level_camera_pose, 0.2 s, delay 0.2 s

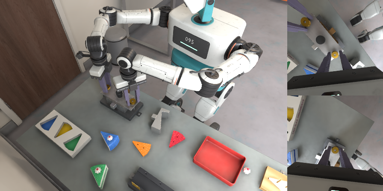R -215 743 660, 0 100 0, 29 0 96, 36. L -84 743 568, 0 100 0, 92 0 39, 36. Camera 832, -4 78 63, 100 5 0
R446686415500600500529500596036 L479686392500600500592500539036

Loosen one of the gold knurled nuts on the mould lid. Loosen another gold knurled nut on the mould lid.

R446686415500600500581500558000 L479686392500600500597500475000
